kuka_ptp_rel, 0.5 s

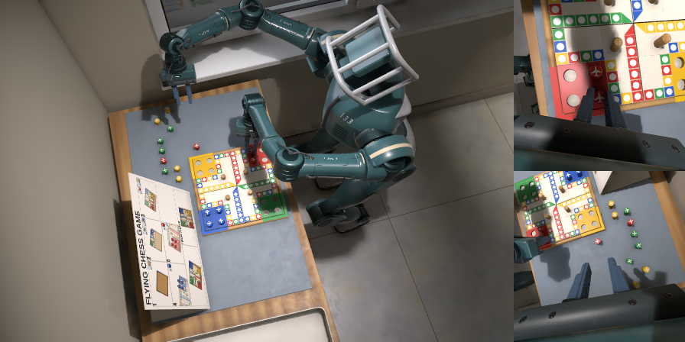R joints 109 39 -99 60 -56 87 -58, 588 -231 214, 7 44 -89, 98 -18 -1, 30. L joints 100 -11 -106 82 -88 96 156, 406 -59 38, 18 38 -91, 91 -42 1, 18. Torso joints 247. Base. Camera 589 673 1576, -11 -38 -92, -95 31 -2

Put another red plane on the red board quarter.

L: PTP_REL {A1 0.02, A2 -0.04, A3 -0.09, A4 0.11, A5 -0.12, A6 -0.04, A7 -0.04}
L: GRIP(33.4)
